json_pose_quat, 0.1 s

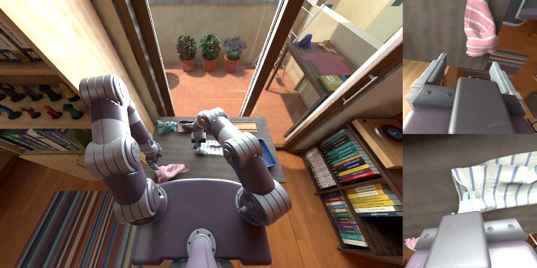R 465 17 38, -1 -2 -100, 0 -100 2, 2. L 303 252 160, 1 0 -100, -100 0 -1, 94. Base. Head 0 57. Camera 13 2 895, 54 0 -84, 0 -100 0
{"right": {"position": [0.465, 0.017, 0.038], "rotation": [0.012, 1.000, 0.000, -0.004], "gripper": 0.002}, "left": {"position": [0.303, 0.252, 0.160], "rotation": [0.005, -0.706, 0.708, -0.002], "gripper": 0.094}, "base": [0.000, 0.000, 0.000], "head": [0.000, 1.001]}

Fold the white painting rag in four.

{"right": {"position": [0.463, 0.018, 0.030], "rotation": [0.012, 1.000, 0.001, -0.003], "gripper": 0.003}, "left": {"position": [0.303, 0.251, 0.160]}, "head": [-0.002, 1.001]}
